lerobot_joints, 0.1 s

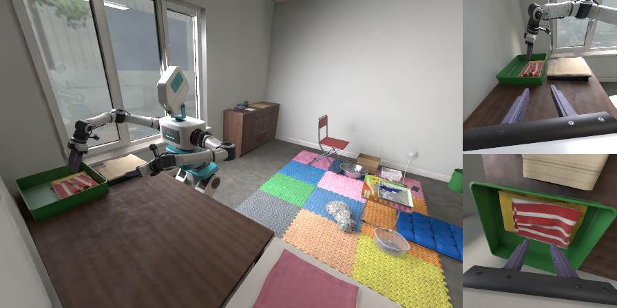R joints 111 19 -108 60 -89 79 36, 677 -195 916, 38 -15 -91, -3 98 -17, 56. L joints 112 71 -108 96 -25 56 -69, 504 200 975, 24 -87 -42, -96 -27 0, 55. Torso joints 212. Base. Camera 863 1116 1478, -71 -57 -41, -64 77 3
{"right_j1.pos": 111.3, "right_j2.pos": 19.4, "right_j3.pos": -108.2, "right_j4.pos": 60.4, "right_j5.pos": -88.5, "right_j6.pos": 78.7, "right_j7.pos": 35.9, "right_grip.pos": 44, "left_j1.pos": 111.7, "left_j2.pos": 71.5, "left_j3.pos": -108.3, "left_j4.pos": 96.4, "left_j5.pos": -24.9, "left_j6.pos": 55.8, "left_j7.pos": -69.2, "left_grip.pos": 43, "t1.pos": 212.1, "forward.pos": 0.0, "left.pos": 0.0, "turn_left.pos": 0.0}

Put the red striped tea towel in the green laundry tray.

{"right_j1.pos": 110.7, "right_j2.pos": 19.8, "right_j3.pos": -108.1, "right_j4.pos": 59.8, "right_j5.pos": -88.7, "right_j6.pos": 77.9, "right_j7.pos": 35.4, "right_grip.pos": 44, "left_j1.pos": 111.7, "left_j2.pos": 71.5, "left_j3.pos": -108.3, "left_j4.pos": 96.4, "left_j5.pos": -24.9, "left_j6.pos": 55.8, "left_j7.pos": -69.2, "left_grip.pos": 43, "t1.pos": 212.0, "forward.pos": -0.1, "left.pos": 0.0, "turn_left.pos": 0.0}
